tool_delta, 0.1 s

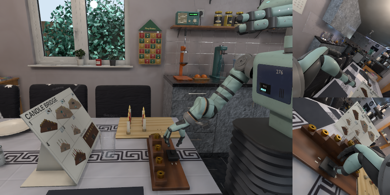R 122 387 684, -11 99 0, -99 -11 1, 25, tips 12 21 104, 20 58 106, 5 58 105. L 166 -40 324, -87 15 47, 48 4 88, 81, tips 13 10 103, 18 -89 104, 3 -89 105. Base. Camera 464, 0 26 97, 100 -2 0

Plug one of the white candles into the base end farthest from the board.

R481507460491500500504t500498500i500502500m500502500 L500500500 B500500500
